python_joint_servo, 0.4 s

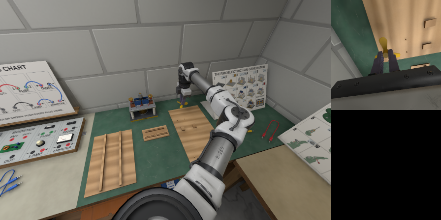R joints 55 92 -87 70 -89 93 -82, 833 -212 89, 0 0 -100, -99 -12 0, 14. Torso joints 662. Base. Camera 252 -13 593, 72 -11 -69, -15 -99 0
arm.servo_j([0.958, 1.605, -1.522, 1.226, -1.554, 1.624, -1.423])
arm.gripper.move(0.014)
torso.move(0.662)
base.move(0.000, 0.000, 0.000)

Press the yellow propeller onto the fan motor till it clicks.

arm.servo_j([0.844, 1.694, -1.468, 1.255, -1.484, 1.701, -1.278])
arm.gripper.move(0.008)
